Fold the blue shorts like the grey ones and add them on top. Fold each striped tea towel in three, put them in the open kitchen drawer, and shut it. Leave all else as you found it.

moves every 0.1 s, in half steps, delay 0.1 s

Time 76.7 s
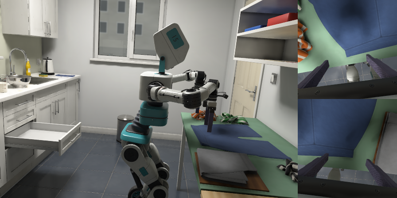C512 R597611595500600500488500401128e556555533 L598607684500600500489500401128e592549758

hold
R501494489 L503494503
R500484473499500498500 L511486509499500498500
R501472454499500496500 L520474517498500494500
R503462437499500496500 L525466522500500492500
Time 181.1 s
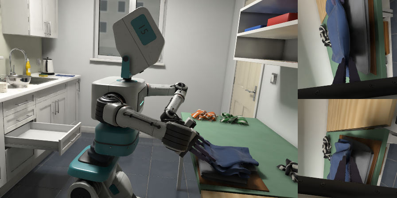C512 R581621501584553491447585506009e527568434 L586621546584553491448585506009e553560619

R494510500 L494508500
L498502501
hold
hold
hold
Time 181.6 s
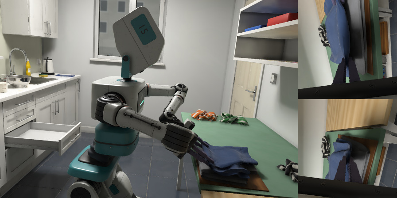C512 R580623501584553491447585506009e527569434 L586622546584553491447585506009e554561618

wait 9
R494500500 L494502500
R490502501 L490502501
R488502501e504498505 L488502501
R490502501e504496507 L490502501
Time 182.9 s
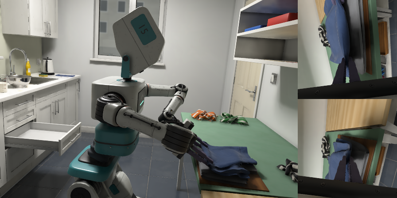C512 R579623501584553491447585506009e527569434 L584623546584553491447585506009e554562618

R494500502e503496503 L494502500
Re501500504
L498500501
hold
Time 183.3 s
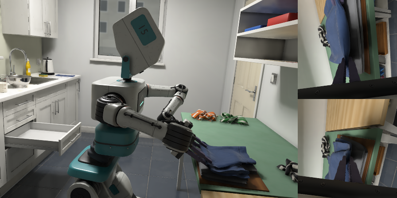C512 R578623501584553491447585506009e527569435 L583623546584553491447585506009e554562618

hold
R502498499500500500510 L502496499500500500510
R504494499500500500520 L504494501500500500521
R504492499 L506492500
R504492499 L506492498
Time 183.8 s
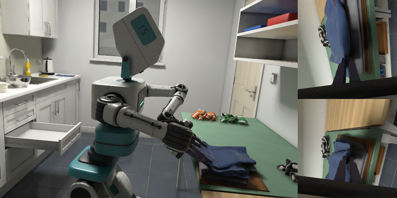C512 R578622501584553491447585506017e527568434 L584622546584553491447585506009e554561618

hold
L500498500
hold
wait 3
R486496502e507484508 L486496502
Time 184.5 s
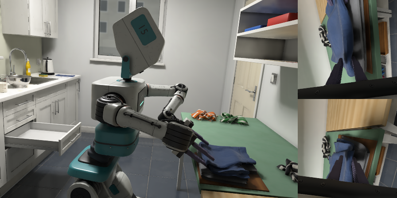C512 R579622501584553491447585506030e527568434 L584621546584553491447585506030e554561618

R470490504e512468513 L470492504
R454486507e517460522 L454486505
R444484508e519454530 L445484505
R451482504495498506500e514446521 L453482509499498504500
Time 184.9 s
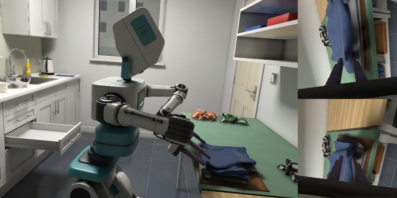C512 R571619502584553491447585506029e530560439 L577619547584553490447585506030e554562616

R467478501491494513500e501446504 L468478511497496511500
R482474497489490520500 L485472513493492519500
R494470495488488524500 L496470516492490523500
R498468494486486525500 L500468515493490525500
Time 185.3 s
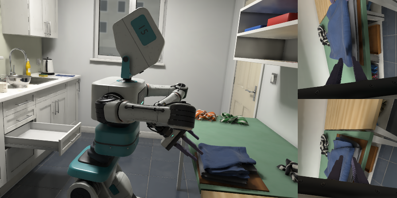C512 R565614502579561492439579497029e528548437 L571614550579561492439579500030e553558621

R499468496484486525500 L502468514493490525500
R501470496486484525500 L504470513492490523500e483474534
R503474497488480522503 L506474513492488521503e485478527
R506478500489476518500 L507478510490486517500e488484522
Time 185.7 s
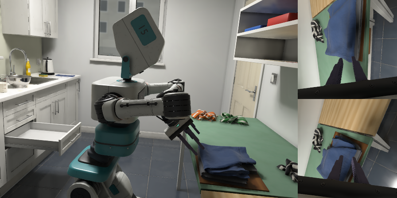C512 R565607501567574493426565482029e522539431 L571607553567574493426567491030e549553629

R509480502489474513505 L509480510492484515505
R509480504489472513500 L509482510494484514500
R511482503489472513500 L511482509494484514506
R511484501491472513500 L512482511493484512500
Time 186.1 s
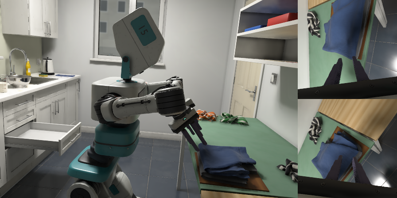C512 R567603501559581500425554462034e517537428 L573603555558581496420556478037e548551631

R509482502491472513504 L511482509493482512500
R508482500489472513500 L511482509494482514500
R509482502489472513500 L511482509494484514504
R509482502489472513500 L512482511494484514500
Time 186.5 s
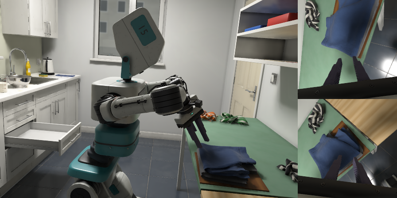C512 R569599501550587505430543443038e515535426 L575599557550587499419546465041e547549632

R508482500489472513504 L511482509493484512500
R508482500489472513500 L509482510493484512500
R508482500489472513500 L509480510494484514504
R508482500489472513500e508488514 L511480509494482514500
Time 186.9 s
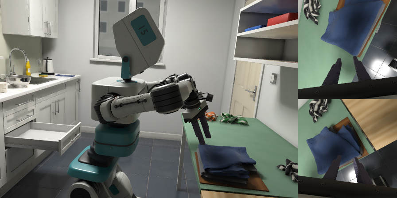C512 R571595502539592508441531426042e516534427 L577595559541591499419536453045e547548633

R508482500489474513504 L510482507493482512500
R508480500489474513500 L510482507493484512500
R510480499489472513500 L511482509494484514504
R510482499489472513500 L509480508494484514500
